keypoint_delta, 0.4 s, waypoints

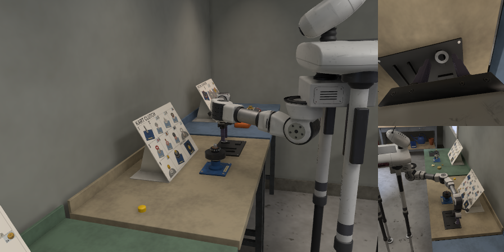R 177 542 1708, 0 100 1, 33 -1 95, 53. Base. Camera 584, -1 26 96, 100 4 0

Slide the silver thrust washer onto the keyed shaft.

R500515502500501501500500501 B500500500
